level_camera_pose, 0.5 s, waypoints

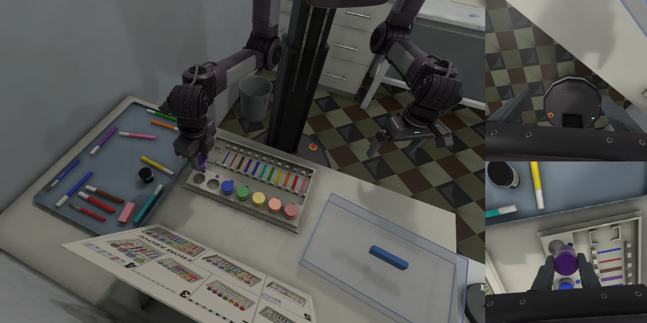R -104 580 411, 0 100 0, 50 0 87, 33. L 432 572 446, 0 100 0, -99 0 -14, 110. Base. Camera 670, 2 82 58, 100 -2 0
R474645353500600500550500587033 L608643362500600500401500486110 B500500500

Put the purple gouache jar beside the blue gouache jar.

R482645344500600500540500592000
